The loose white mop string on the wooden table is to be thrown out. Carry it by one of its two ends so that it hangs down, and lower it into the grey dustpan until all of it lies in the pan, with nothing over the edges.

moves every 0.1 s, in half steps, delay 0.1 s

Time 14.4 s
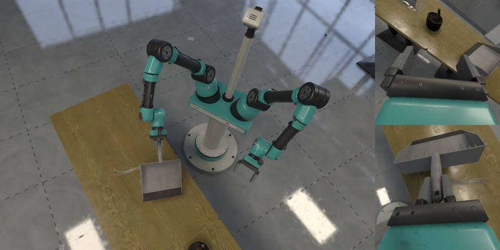C560 R484855408511554416405480475022 L598831360449535421414484548094

R539578462473496473500
R533582467479498473500
R525580473484498477500
R515568480488498484500
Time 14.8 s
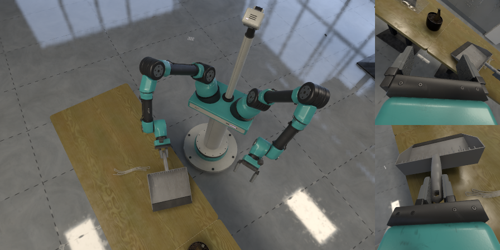C560 R491870401521538410403493475022 L598831361449535421414484548094

R509556488491500489500
R505544491
R505534493
R503528498
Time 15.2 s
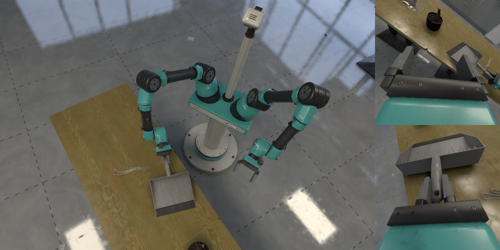C560 R493883397524529407403500475022 L598831361449535421414484548094

R502520499
R500510500
hold
hold
